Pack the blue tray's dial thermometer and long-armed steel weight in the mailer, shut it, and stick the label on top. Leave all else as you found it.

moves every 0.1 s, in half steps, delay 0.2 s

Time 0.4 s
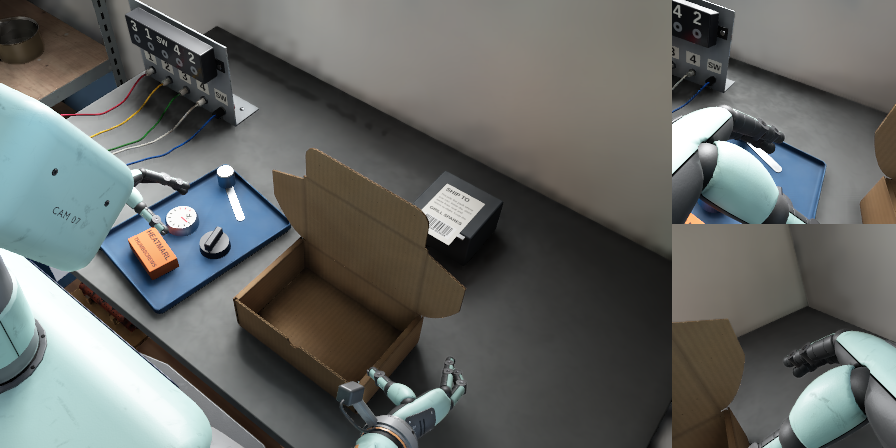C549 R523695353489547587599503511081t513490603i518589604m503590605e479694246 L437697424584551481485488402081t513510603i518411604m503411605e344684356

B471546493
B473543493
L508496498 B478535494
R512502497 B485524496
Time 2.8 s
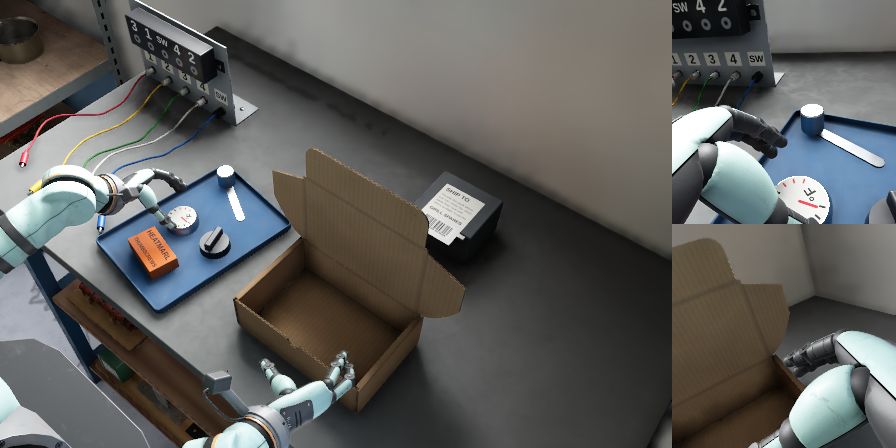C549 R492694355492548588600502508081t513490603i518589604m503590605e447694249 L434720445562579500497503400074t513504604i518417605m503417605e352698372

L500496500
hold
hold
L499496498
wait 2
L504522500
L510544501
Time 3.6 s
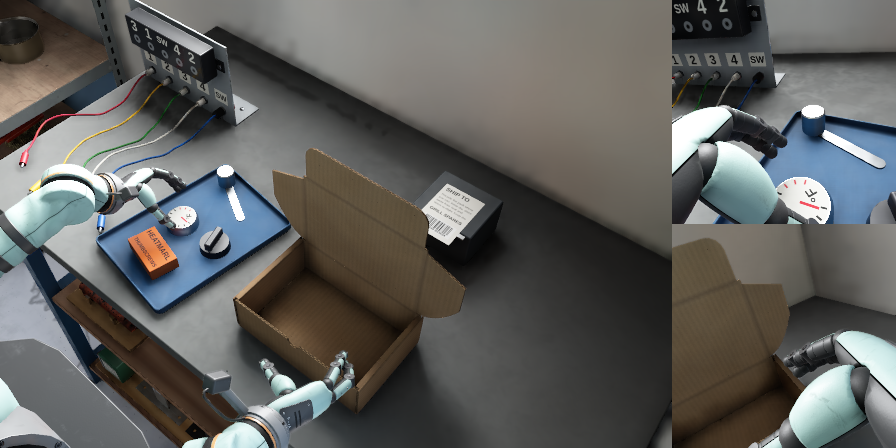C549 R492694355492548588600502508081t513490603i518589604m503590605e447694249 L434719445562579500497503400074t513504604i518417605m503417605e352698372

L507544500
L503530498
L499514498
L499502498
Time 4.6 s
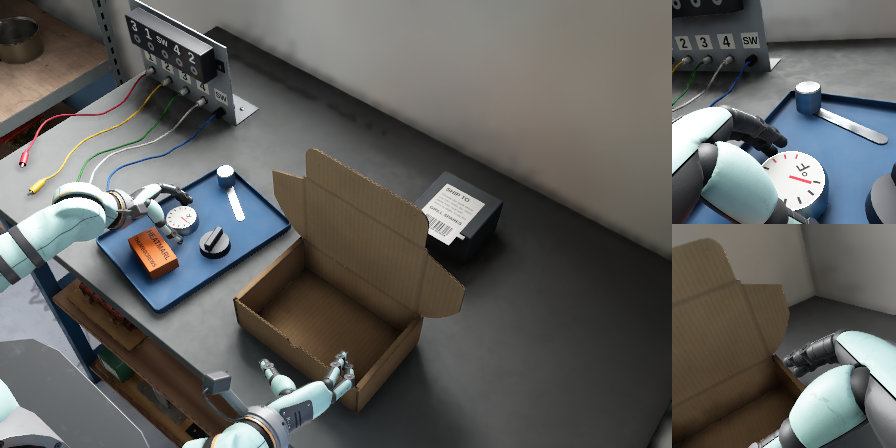C549 R492694355492548588600502508081t513490603i518589604m503590605e447694249 L435729445562579501497503400071t513502604i518419605m504418605e353698371

Lt500494500i500506500m500512500
Lt500495500m499500500
Lt501483499i499510500m500502500
L500500500t502471495i499517498m500505499
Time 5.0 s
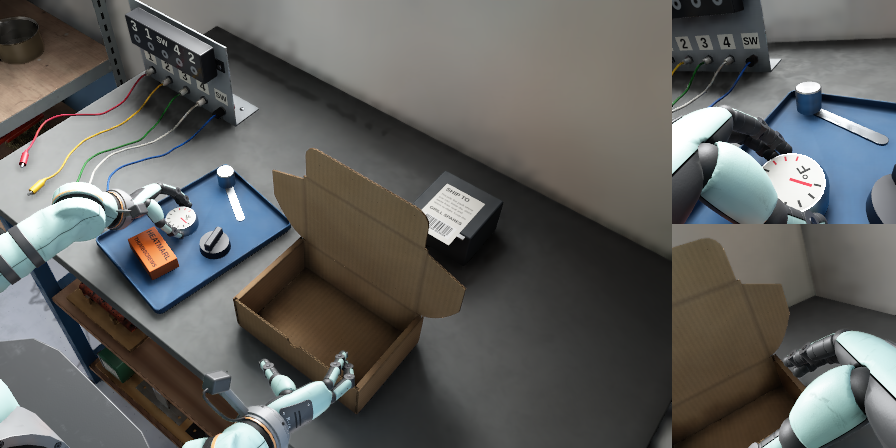C549 R492694355492548588600502508081t513490603i518589604m503590605e447694249 L435729445562579501497503400053t513494604i518429605m504428605e353698371

L500498500t502468494i499520497m500508499
L500484500t502468493i499522496m500510498
L500466500m500512498
L500436500
L502412499
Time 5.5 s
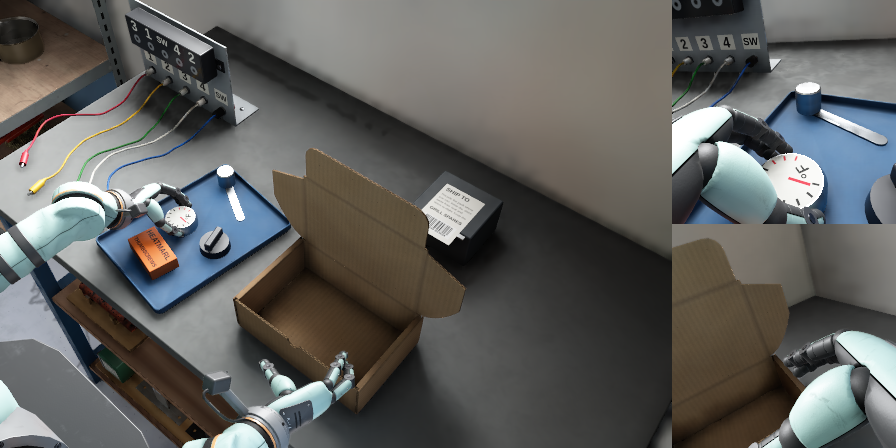C549 R492694355492548588600502508081t513490603i518589604m503590605e447694249 L435727445562579501497503400050t513491605i518430605m503427605e353698371

L506406494t502471493i499517497
L515416486t501475495i499512498
L538442470500510500500t501478495i499510498m501511498
L557466455500522500500t501480497i499509499e523498514
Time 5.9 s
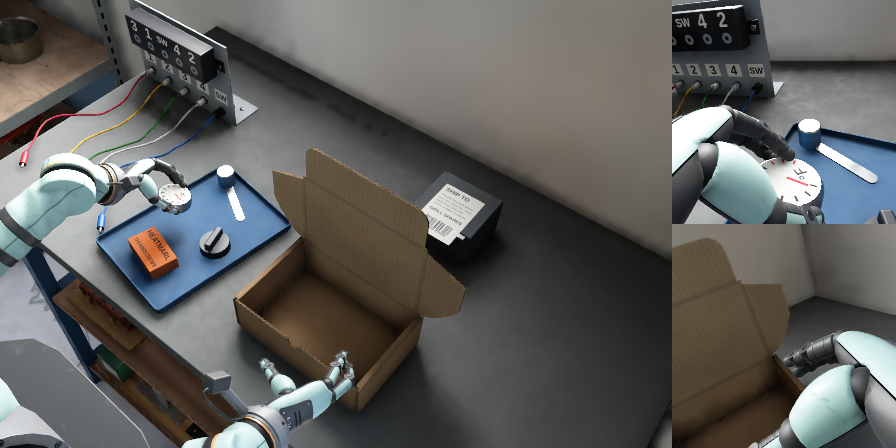C549 R492694355492548588600502508081t513490603i518589604m503590605e447694249 L436709444562579501497503400046t513489604i518435605m502426605e357698373

L569484445500526500500t501481497i499508499m502510499e514496522
L575494439500526500500t501482497e512494530
L577498435500526500500t500483498i499507499e520494525
L579498434499528498500
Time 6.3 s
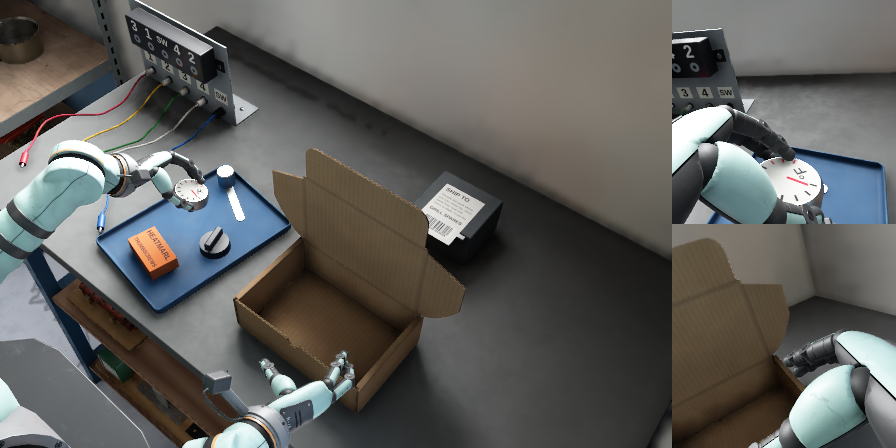C549 R493694355492548588600502508081t513490603i518589604m503590605e447694249 L449703434561579492483503402046t513489604i518435605m502426605e361698377

L579496434499528498500t500481497i499509498m501511498e534492524
L579498434500526500500t501479496i499510498m501512498e534488535
L579500437500526500500t502478496i499511498e541488528
L580498439499526498500t502477495m501513498e546484533
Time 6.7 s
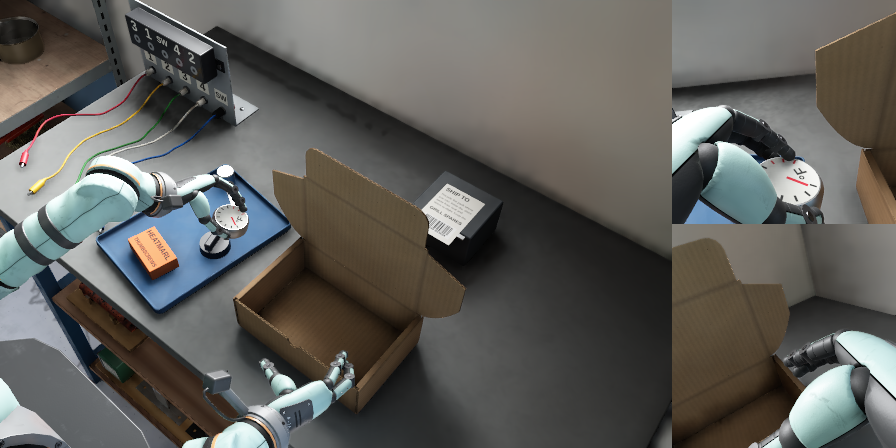C549 R493694355492548588600502508081t513490603i518589604m503590605e447694249 L467703419558579480463503407046t512489605i518435605m503426605e368696383

L580498436499526498500e548478539
L580498436500528500500e550472542
L579498437500528500500e558468540
L579498437499526498500e561464537
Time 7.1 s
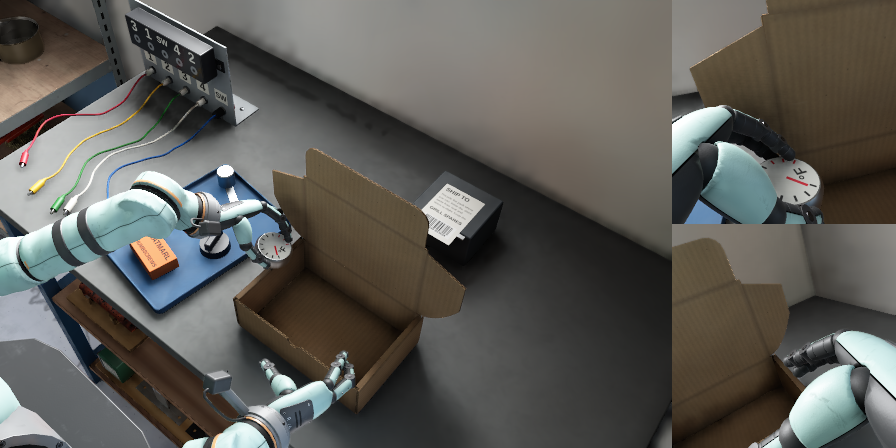C549 R493694355492548588600502508081t513490603i518589604m503590605e447694249 L484704405553579469446503416046t513489604i518435605m502426605e379691390

L579498437499526498500t501479496m502512498e567458536
L579500437500526500500e572448536
L573506443500524500500t501480496i498510498e571452519
L562510452499520498500e563466499
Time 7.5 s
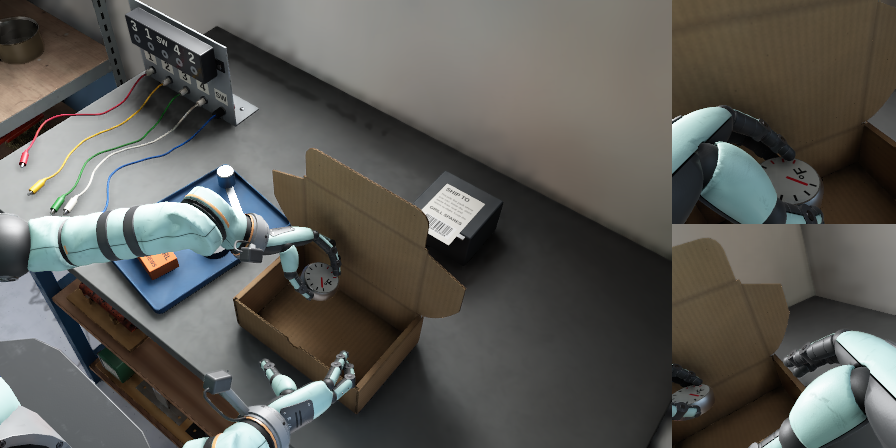C549 R493694355492548588600502508081t513490603i518589604m503590605e447694249 L502704391545579459430503428046t513489604i518435605m503426605e394682398

L536506471499512498500t501481497i498509499
L511500488
hold
hold
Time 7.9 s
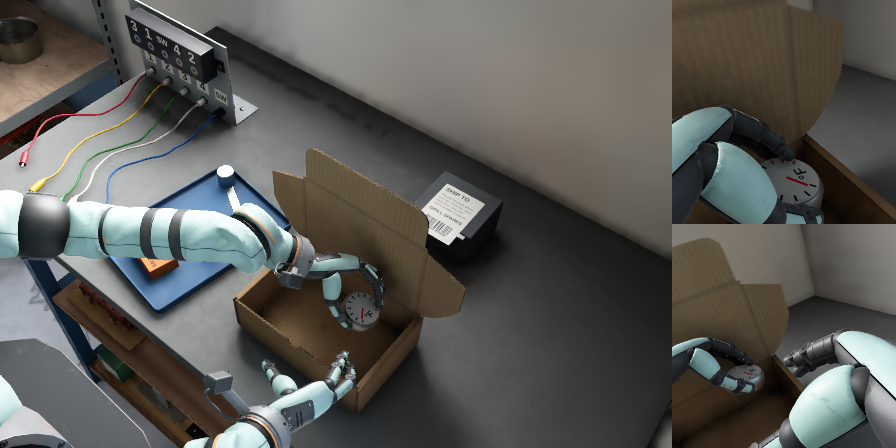C549 R493694355492548588600502508081t513490603i518589604m503590605e447694249 L513707382540579454422503437046t513489604i518435605m503426605e403678397

hold
hold
L497532499498500497500
L498568501496500490500
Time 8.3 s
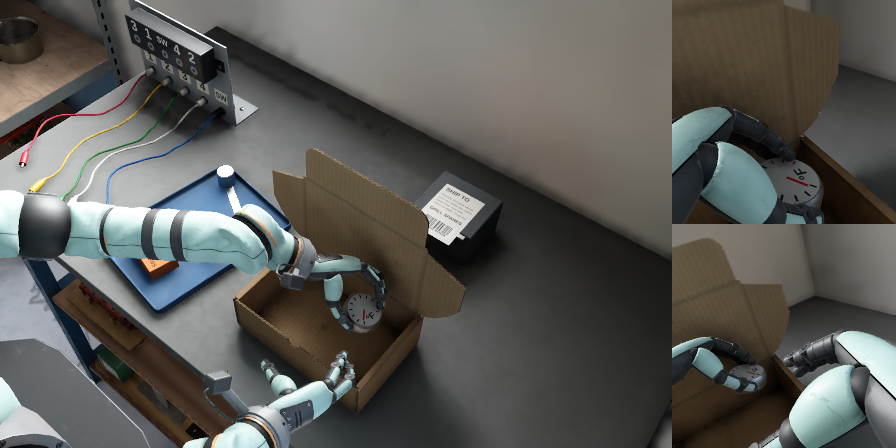C549 R493694355492548588600502508081t513490603i518589604m503590605e447694249 L512706382540579453422503437046t513489604i518435605m503426605e403678397

L498580501495500489500
L497574499496500490500
L498556501
L497534499
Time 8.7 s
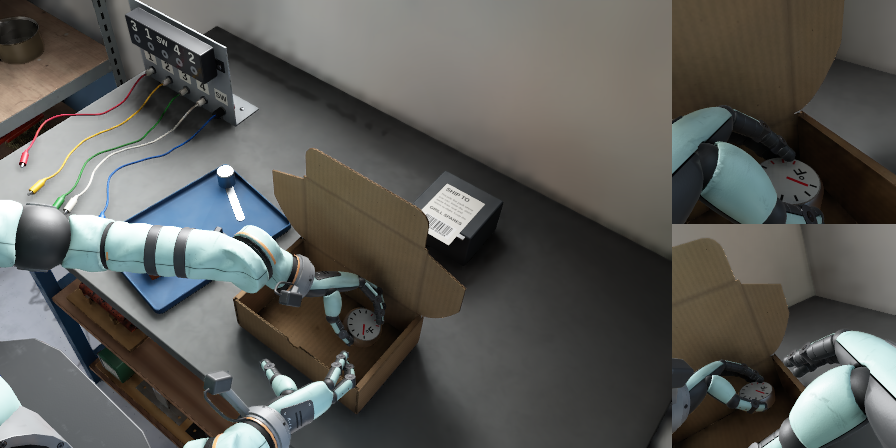C549 R493694355492548588600502508081t513490603i518589604m503590605e447694249 L513721382545575451422506437046t513489604i518435605m503426605e402681393

L497514499
hold
hold
hold
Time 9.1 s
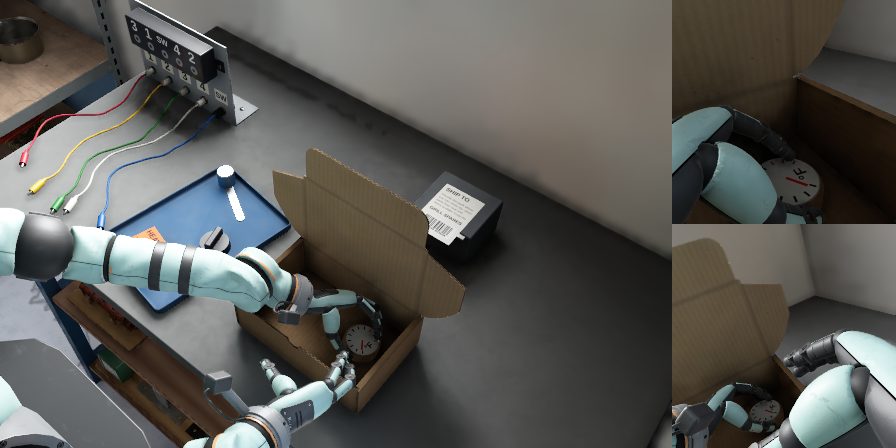C549 R493694355492548588600502508081t513490603i518589604m503590605e447694249 L513727382546574451422507437046t513489604i518435605m503426605e402681391

Lt500490499i499505499m501506499
L500496500t500499500i499500500m500501500
Lt500501500i500499500m500499500
L499494498t500501500i500498500m500498500
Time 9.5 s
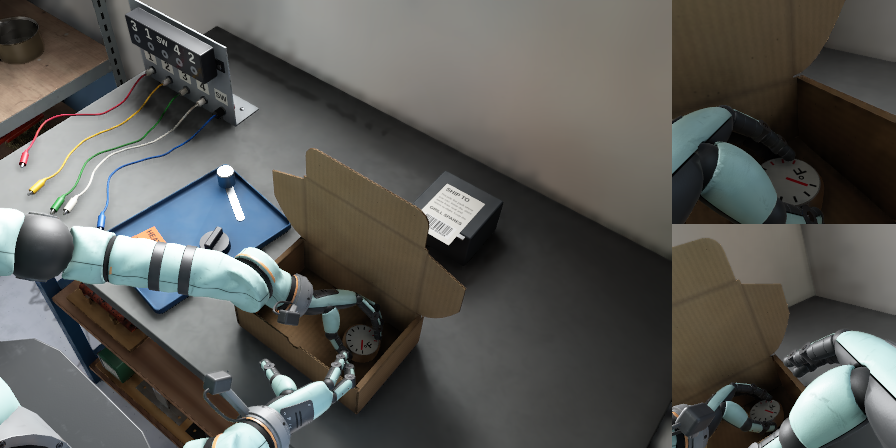C549 R493694355492548588600502508081t513490603i518589604m503590605e447694249 L513728382546574451422507437047t513490604i518435605m503426605e402681391

L497492499t500502500i500497500m500498500
L497490499t500503500i500496500m500497500
L497480499t500509500i500488500m500492500
L497466499t500509500i500488500
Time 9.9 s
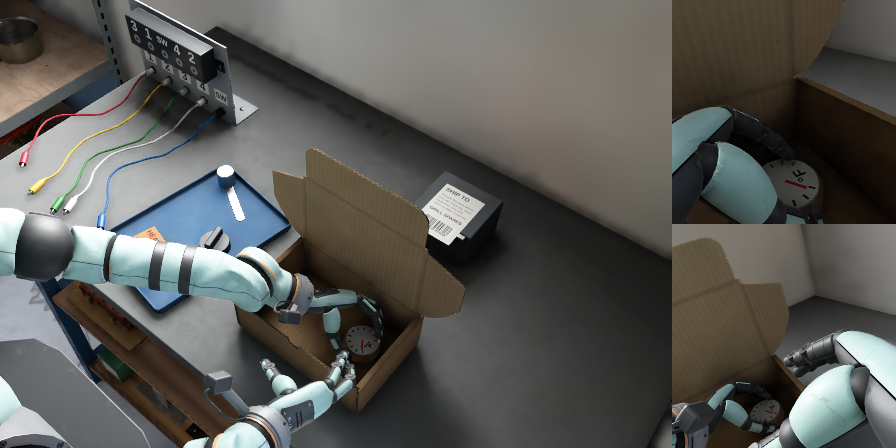C549 R493694355492548588600502508081t513490603i518589604m503590605e447694249 L513727383546574451422506437051t512492605i518433605m503423605e402681392

L499438498m501496500
L497416499m501501500e490492522
L485416510500496500500m501503500e484494527
L469430522498492501500m500504500
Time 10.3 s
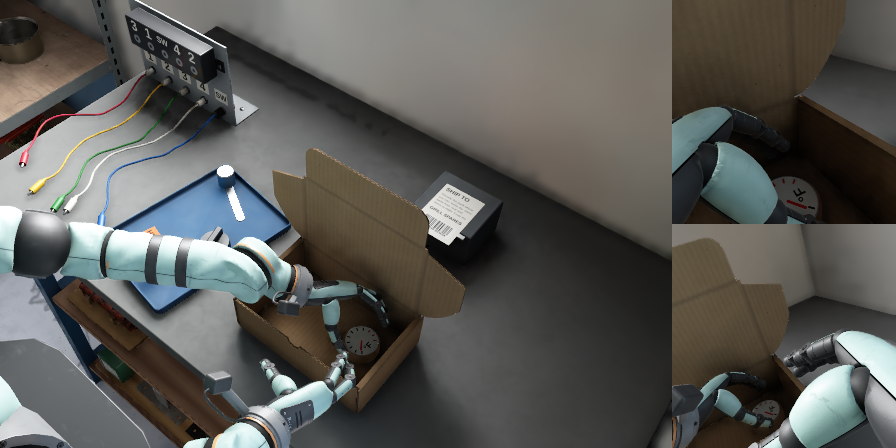C549 R493694355492548588600502508081t513490603i518589604m503590605e447694249 L513717382546574451423507437069t512500605i518421605m503417605e401681394

L447456540499486503500
L430482553500480504500m500501500
L419494560500478504500
L416498562500478504500
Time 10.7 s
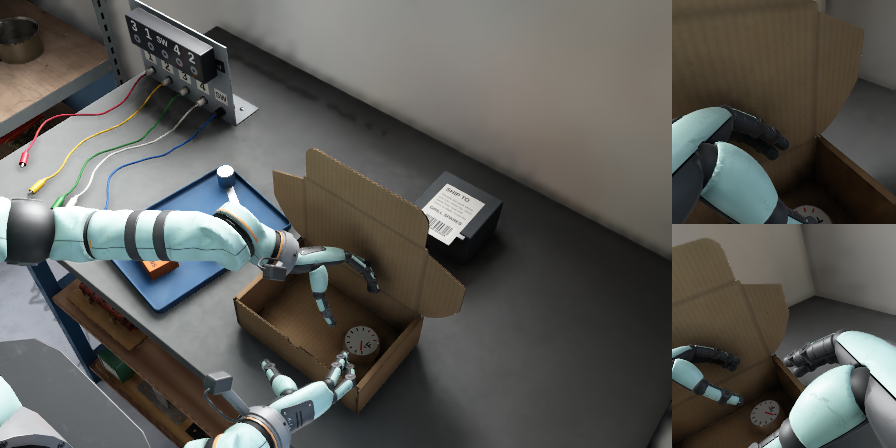C549 R493694355492548588600502509081t513490603i518589604m503590605e447694249 L505705389549575455428505431068t512501605i518421605m503420605e391683399

L416498562500478504500e426512510
L417500563500478504500e426508510
L417500563500478504500e429506507
L417500563501476506500e431504503
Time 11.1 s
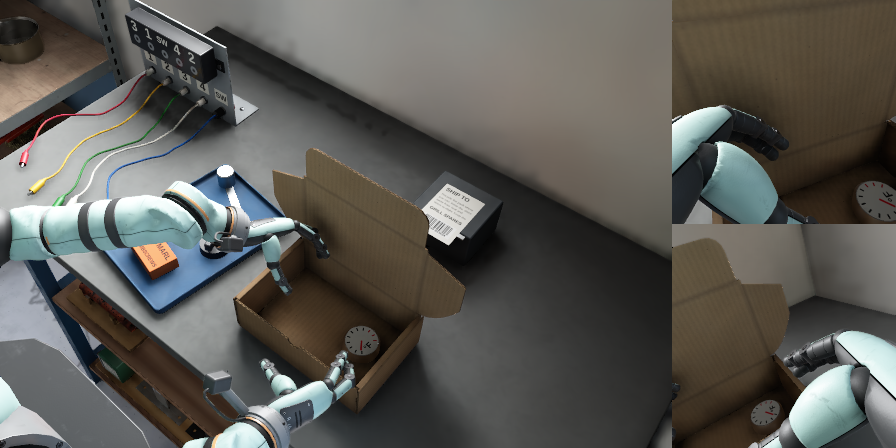C549 R493694355492548588600502509081t513490603i518589604m503590605e447694249 L487705403553577464441503420068t512501605i518421605m503420605e374687400

L417498563501476506500
L420498564500478504500
L434500572499478506500
L451502580500476507500
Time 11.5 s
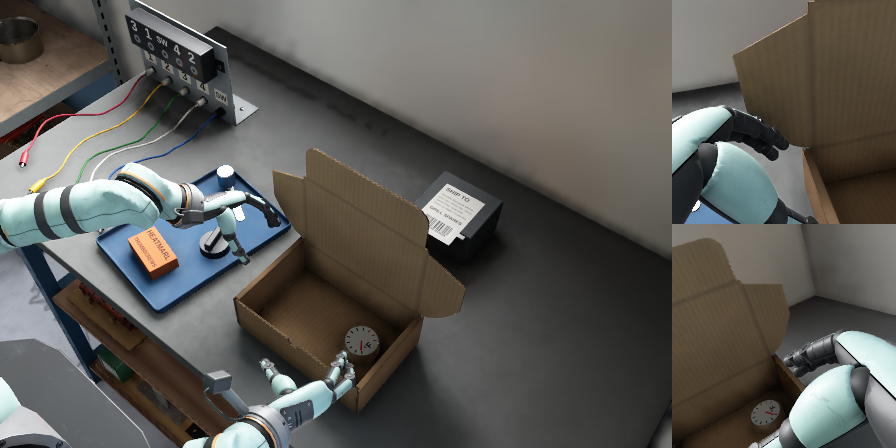C549 R493694355492548588600502508081t513490603i518589604m503590605e447694249 L469705418556579474456502410068t512501605i518421605m503420605e360687401

L468502588501476506500
L480502597500478504500e506482525
L487502600500478504500e514478529
L487502600503476505500e520480525
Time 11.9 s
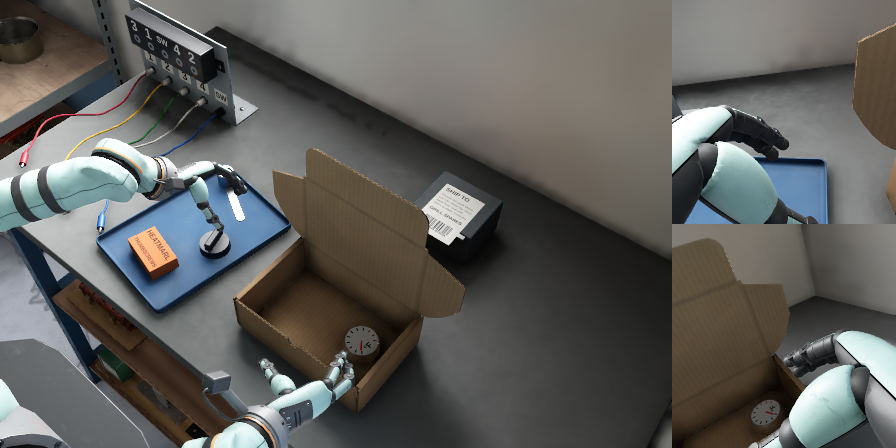C549 R492694355492548588600502508081t513490603i518589604m503590605e447694249 L459706437556581483472500404068t512501605i518421605m503420605e357684405

L485506597503476505500
L483512590501476506500
L478536575501476506500
L476552555502478503500
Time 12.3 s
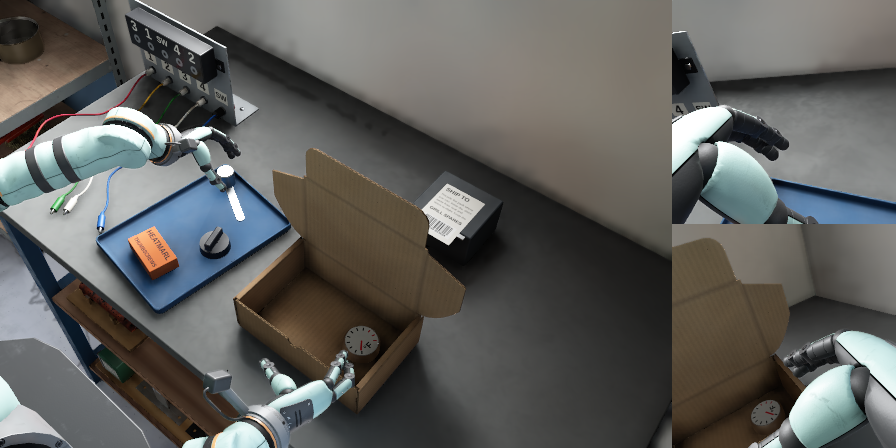C549 R493694356492548588600502508081t513490603i518589604m503590605e447694249 L456707459555583493488500401068t512501605i518421605m503420605e362680410

L483536529502486503500
L494512506
L499500498
hold
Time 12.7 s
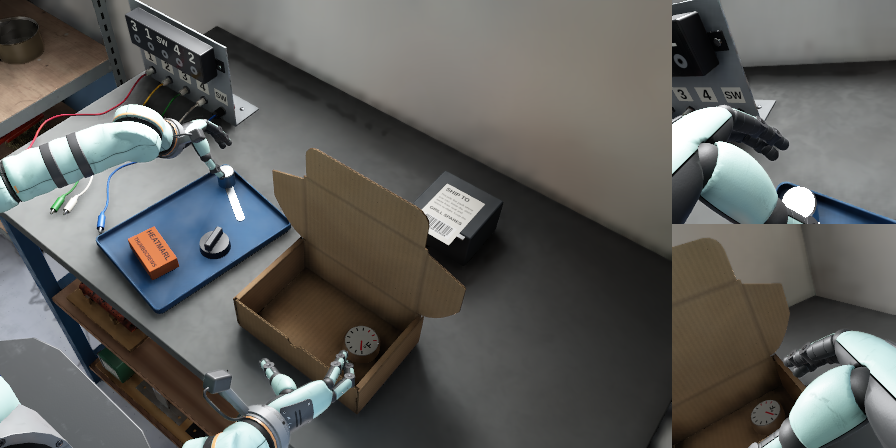C549 R492694356492548587600502508081t513490603i518589604m503590605e447694249 L452716470553585500501500400068t512501605i518421605m504420605e364680409

L501500497t500498500i500502500m500503500
L501522497t500492500i500508500m500508500
L502544499t500488500i500512500m500512500
L502542499t500489500i500511500m500510500
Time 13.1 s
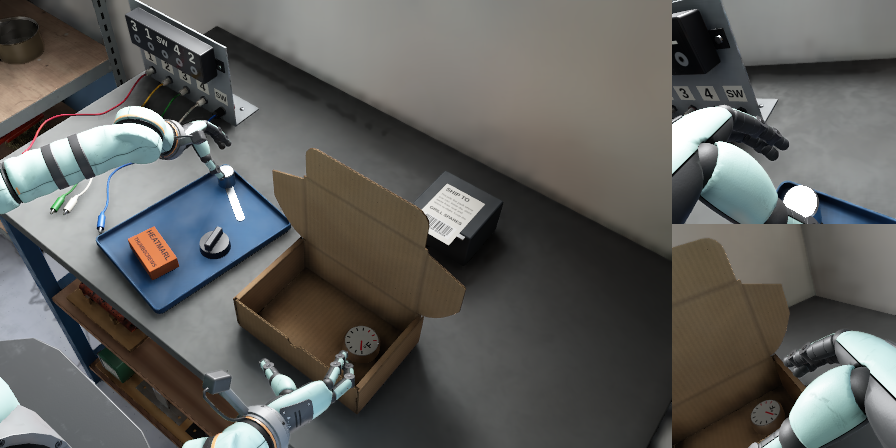C549 R493694355492548588600502508081t513490603i518589604m503590605e447694249 L452717470553585501501500400066t512501605i518421605m504421605e365681408

L499528498i500504500m500502500
L498514497t500501500i500501500m500502500
Lt500499500i500502500
Lt501489499i500509499m500506499
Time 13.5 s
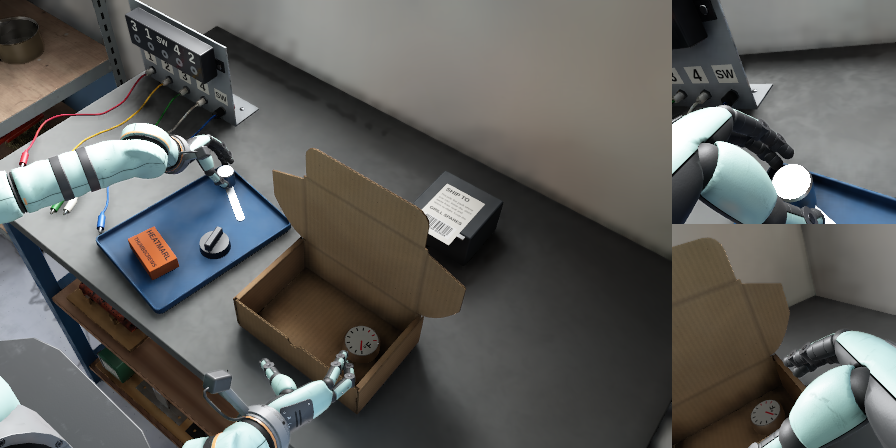C549 R493694356492548587600502508081t513490603i518589604m503590605e447694249 L452726470553585501501500400045t512489605i518432605m504431605e366682407

Lt500499500i500501500m500502500
Lt500495500i500503500m500503500
Lt500504500i500496500m500499500
hold
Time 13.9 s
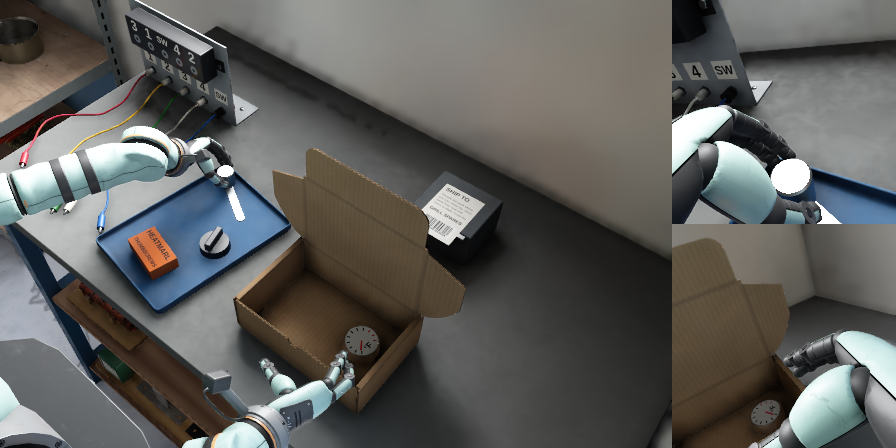C549 R493694356492548588600502508081t513490603i518589604m503590605e447694249 L452726470553585501501500400037t513485604i518436605m504434605e366682407

hold
hold
L501496497
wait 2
L499496498t500494500i500505500m500505500
Lt500488500i500511500m500511500
Lt500488500i500512500m500512500
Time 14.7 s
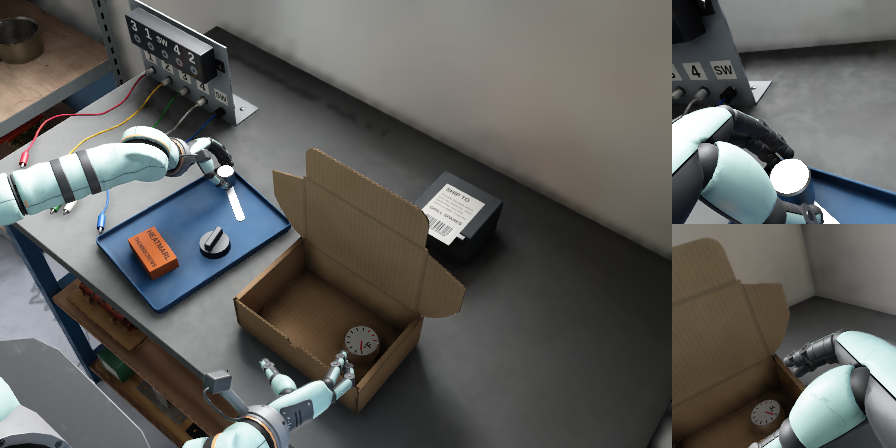C549 R493694356492548588600502508081t513490603i518589604m503590605e447694249 L452726470553585501501500400042t513488604i518434605m504434605e366682407

Lt500489500i500511500
Lt500496499i500501499m500500499
Lt501484495i499507497m500503498
Lt502473490i499513495m500506497
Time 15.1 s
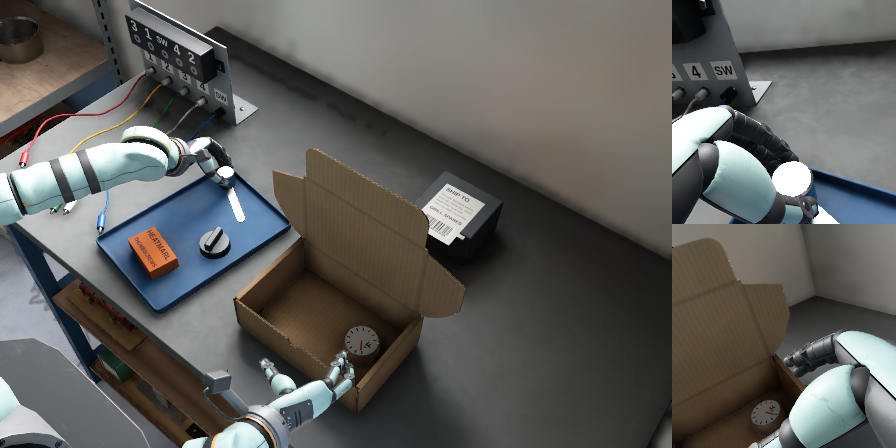C549 R492694355492548588600502508081t513490603i518589604m503590605e447694249 L452726470553585501501500400027t513482605i518443606m503442606e366682407

Lt503472489i499516494m500509496
L499488498t503472489i499519494m500512496
L499474498e492494510
L499446498e488488515
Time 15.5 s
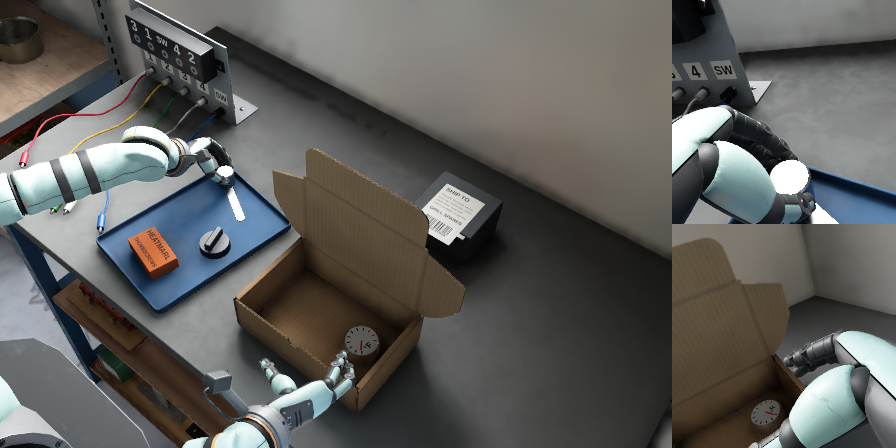C549 R493694356492548587600502508081t513490603i518589604m503590605e447694249 L452725470553585501501500400024t513478604i517442605m503441605e366682407

L499416498e489486516
L501404490e491486515
L502412477e494490509
L509434454500502500500
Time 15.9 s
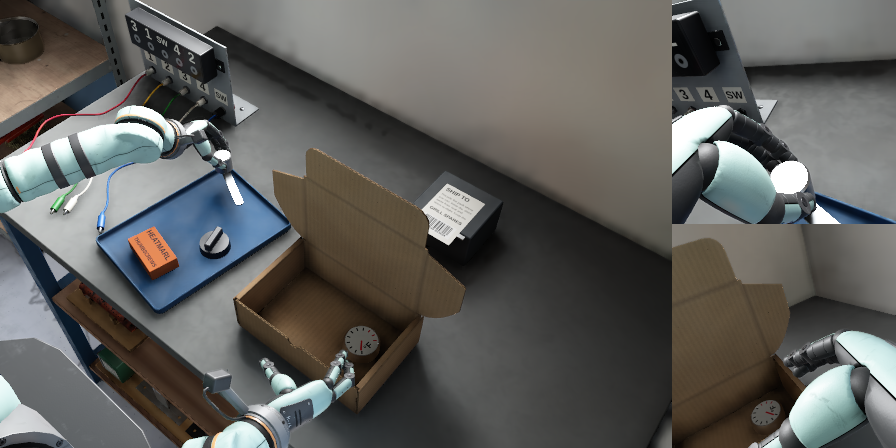C549 R492694356492548587600502508081t513490603i518589604m503590605e447694249 L452711469553585501501500400024t513478604i517442605m502441605e364680410

L513462426500504500500
L517484407499506498500
L518494397499506498500
L521496393500506500500t502473489e506530461
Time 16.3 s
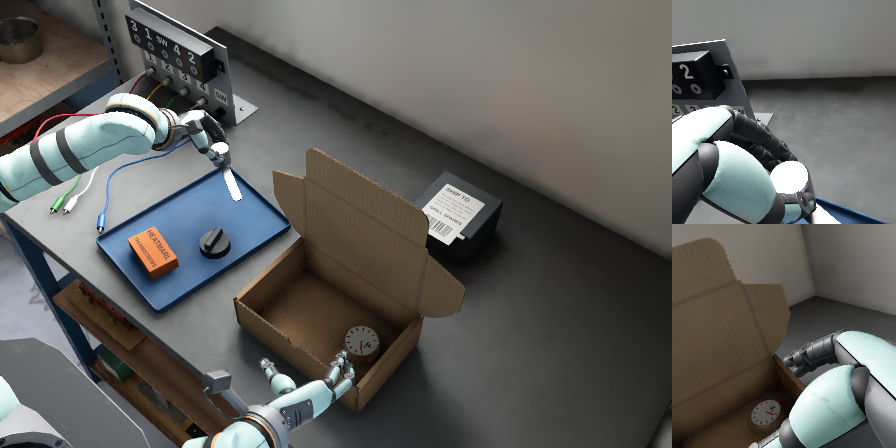C549 R493694356492548587600502508081t513490603i518589604m503590605e447694248 L455702455553585500499500400024t513478604i517442605m502441605e363683406

L521496393500506500500
L524498398500508500500
L531498403
L544498409498506501500e541520463
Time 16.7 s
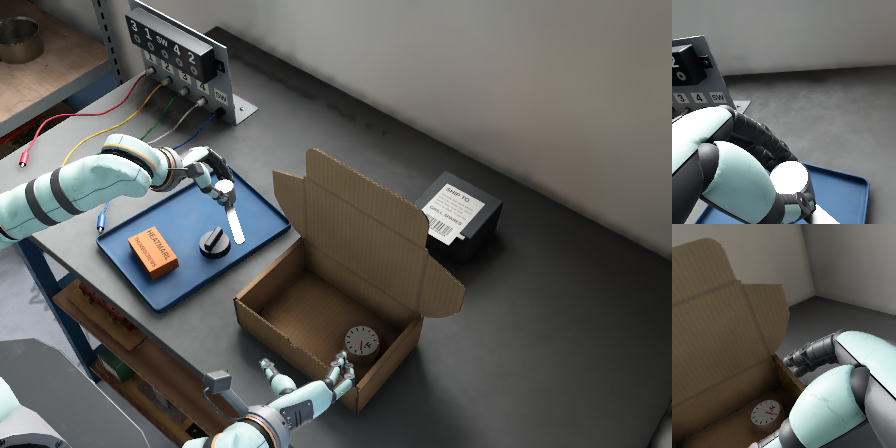C549 R493694356492548588600502508081t513490603i518589604m503590605e447694249 L460702432553585498494501400024t513478604i517443605m502441605e365689397

L561498420498506501500e554510473
L572498430500506500500e564502479
L578496433499506498500e567486501
L581496433499508498500e569472523
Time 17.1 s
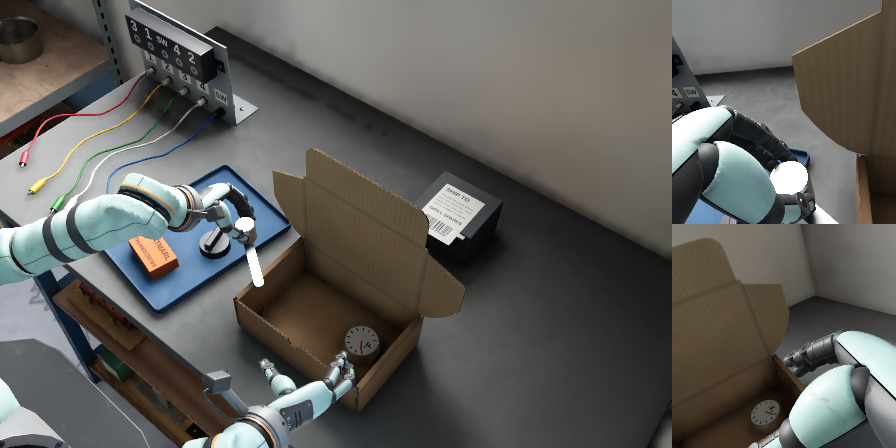C549 R493694355492548588600502508081t513490603i518589604m503590605e447694249 L472702415552585495490501400024t512479604i517443605m502441605e377692390

L579498434500508500500e572464526
L574502437500506500500e571470508
L569508441499504498500e566478485
L551508457499504498500e548488482
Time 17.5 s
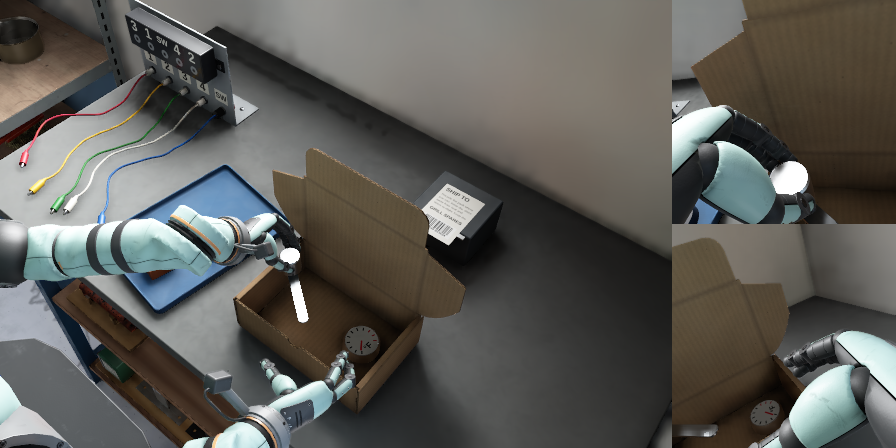C549 R493694356492548588600502508081t513490603i518589604m503590605e447694249 L490703400552585493486501401024t512479604i517443605m502441605e393686393

L522502479e521494492
hold
Lt501473490m502512496
hold
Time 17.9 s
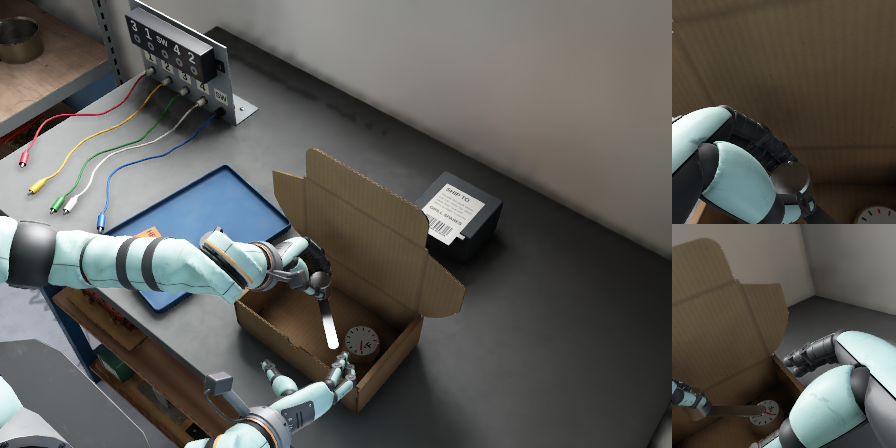C549 R493694355492548588600502508081t513490603i518589604m503590605e447694249 L497705394552585492484501401024t512479604i517443605m502441605e399684390

hold
hold
L497496499
L496496500t504472489i500517494
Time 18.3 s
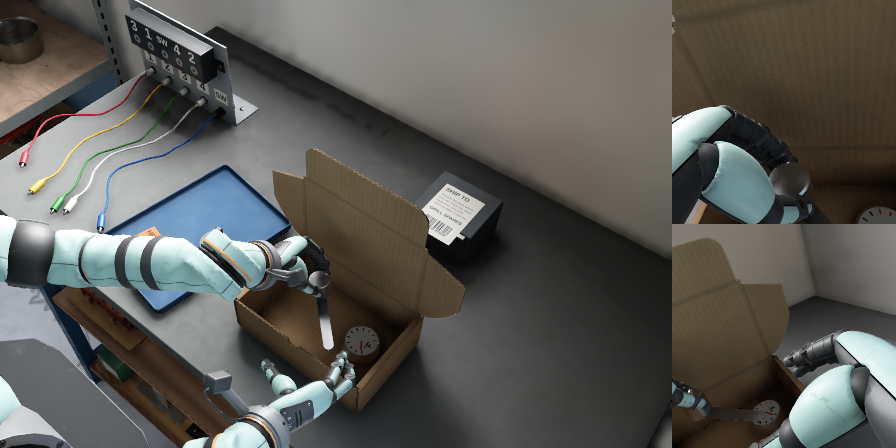C549 R493694355492548588600502508081t513490603i518589604m503590605e447694249 L497705395553585492484501401024t510479604i517443605m504441605e399684390

hold
hold
hold
L498532501t506472489m500512496
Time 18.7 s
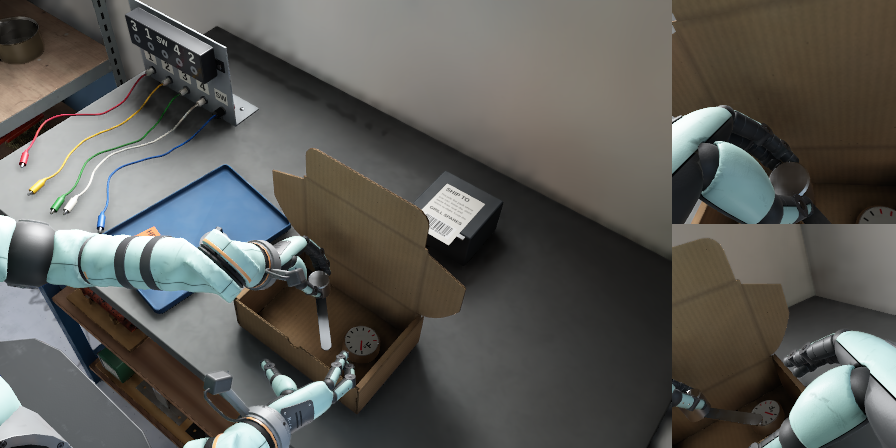C549 R493694355492548588600502508081t513490603i518589604m503590605e447694249 L497705395553585492484500401024t510479604i518443605m504441605e398684390

L500570500
L498582501e494502501
L498574501e497500502
L496552500e499502498
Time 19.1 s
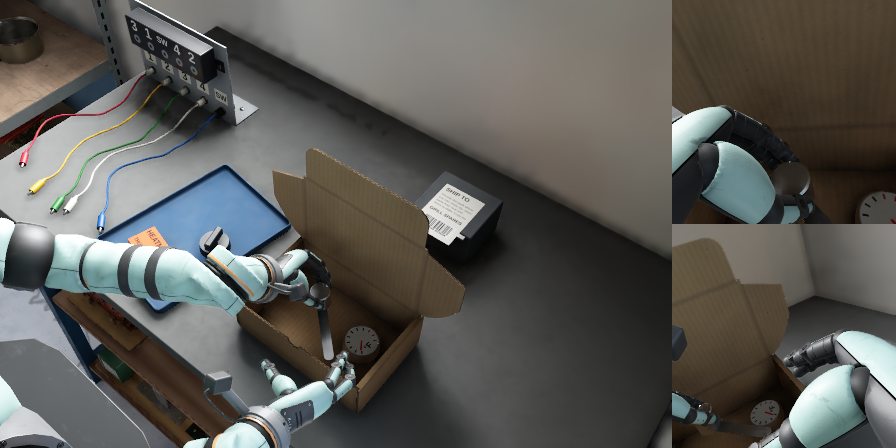C549 R493694355492548588600502508081t513490603i518589604m503590605e447694249 L497718395553585492484501401024t512479604i518443605m504441605e397685390

L496530500
L497512499
hold
hold
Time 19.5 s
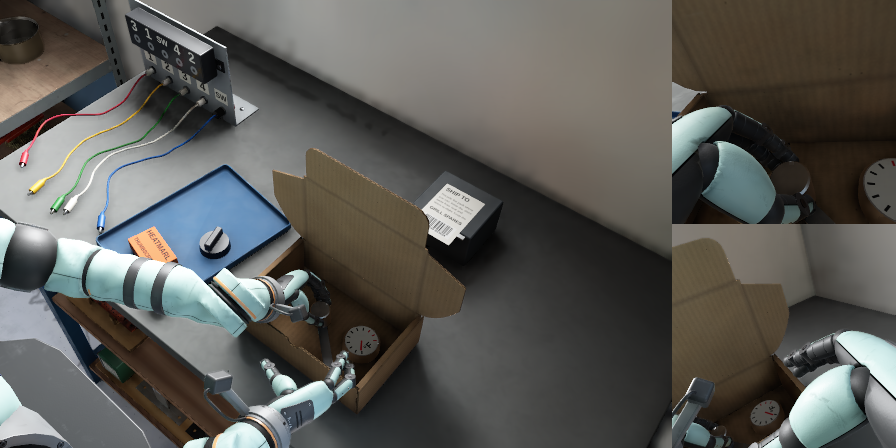C549 R493694355492548588600502508081t513490603i518589604m503590605e447694249 L497726395553585492484501401024t512479604i518443605m504441605e397685390

hold
R520490502497494499500t500502501i500498501m500497500 Lt503478493i499513496m500509497
R542484507495486496500t500508501i500492501m500492500 Lt501492498i500505499m500503499
R550482509495484496500t500511501i500489501m500488500 L500494500t500501500i500499500m500499500
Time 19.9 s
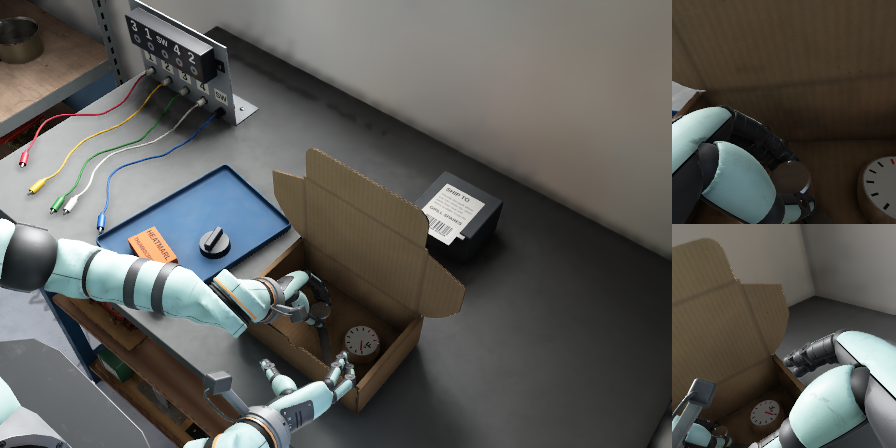C549 R494694356490548587599502510081t513490603i518589604m503589605e451695249 L497726395553585492484500401024t513479604i518443605m504441605e397685390

R551482506493484497500t500512500i500488500m500488500 Lt500501500i500499500
R548480505492484495500t500512500i500489500m500488500 L497492499t500501500i500498500m500498500
R546478506492486495500t500511500i500490500m500489500 L497490499500500500500t500501500i500498500m500498500
R547480508493486497500t500508500i500495500m500496500 L497480499t500506500i500494500m500494500
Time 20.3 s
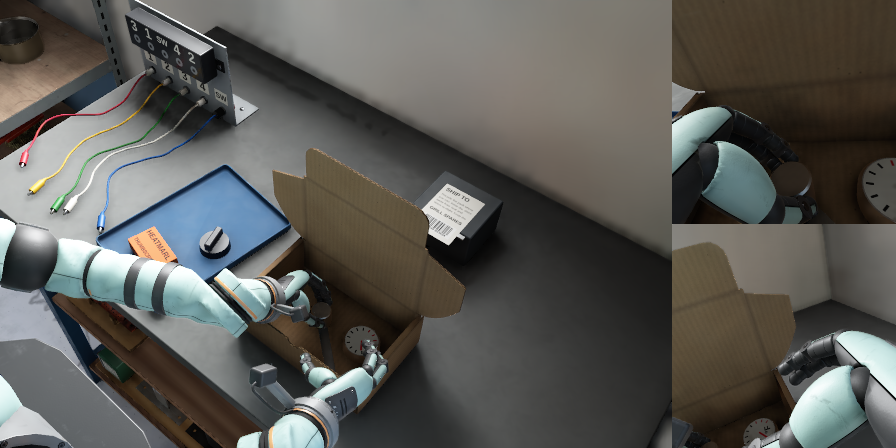C549 R506691357481553583597500523060t513503604i518575605m503576605e472692248 L497726395553585492484500401029t512481604i518441605m504439605e397685390

R547480508495484496500t500502500i500499500m500499500 L497462499t500509500i500491500m500492500
R547480508495484496500t500503500i500498500m500499500e587450493 L497436499t500507500i499494500m500494500e501496506
R549480507493484497500t501513499i500491499m500494499 L495412503m500498500e504494510
R549480507493484497500t500501500i500498500m500498500 L482408513499504498500i499499500e490494518
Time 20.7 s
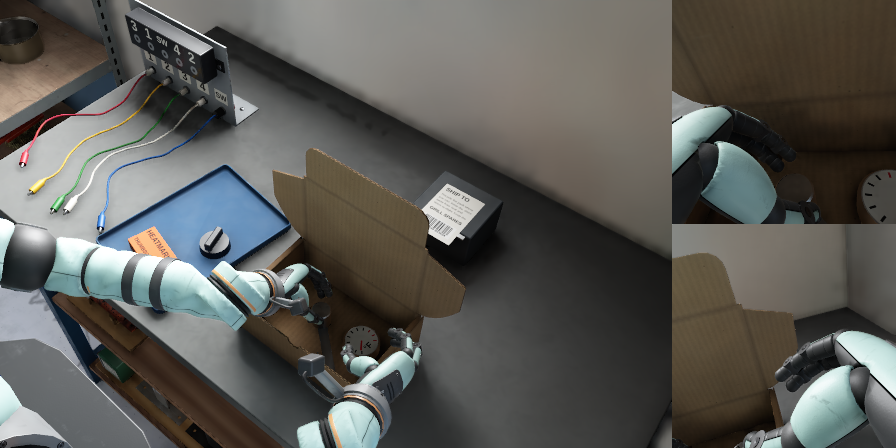C549 R516687359473557578594499534048t513510604i518570605m503571605e491683247 L497718395552585492484500401043t512488604i518433605m504432606e397685390

R547480508495486496500t500505500i500497500m500497500 L466418528498508497500e471496532
R546480509494486494500t499495500i500503500m500501500 L448432544497512492500e445496548
R546480509492484495500 L434442557496516490500e425492561
R544480510493484497500t500496500 L428444562495518489500e415482564
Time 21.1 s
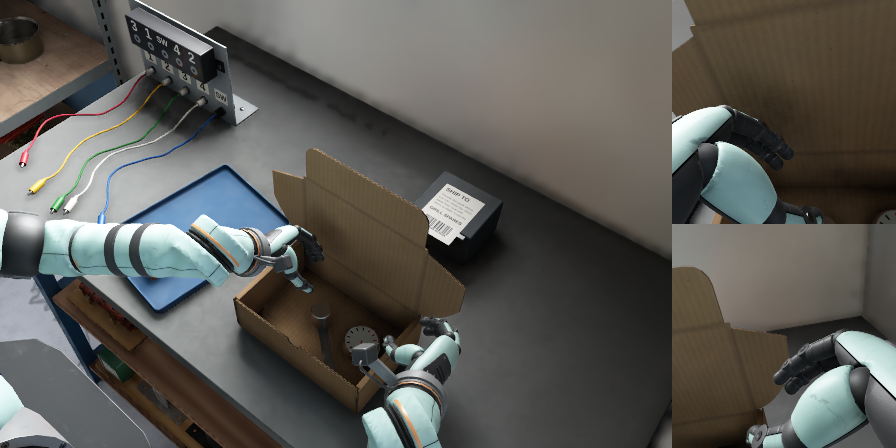C549 R527684361466561571589498545039t513515604i518566605m503567605e506670247 L491700401554583488478500402044t512489604i517433605m504432606e391684397

R543482513493486497500 L428446562495520489500e410474563
R540484520493486497500 L428446562496520490500e409464559
R536488524495484496500 L432448561496518490500e412456552
R532490532494484494500 L449452562495518489500
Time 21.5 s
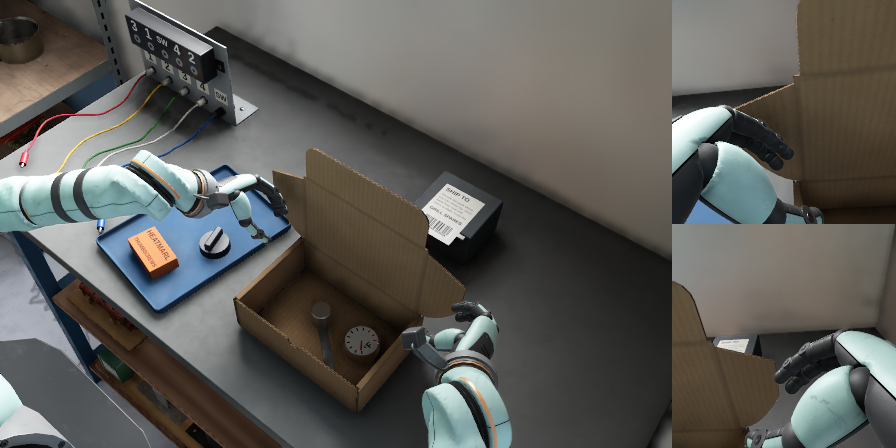C549 R537681364459566563583499555044t513511604i518567605m503568605e517658251 L476688414558578477464499407044t512489604i517432605m504432606e371679411

R526492538492486495500 L474462564495518489500
R523494545493486497500 L514476564496518490500
R520496544495486496500 L547486560496516490500
R511498526496490498500 L539494537499508494500
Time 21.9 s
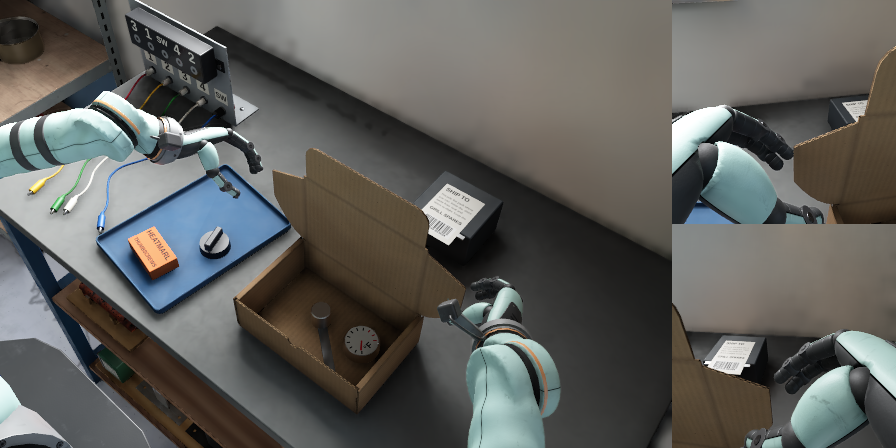C549 R544680372454569555576499565044t513511604i518567605m503568605e523655262 L471680428560573467452499412044t512489604i517432605m504432606e361669419

L515498512501502497500
R496494498
R495494496
hold
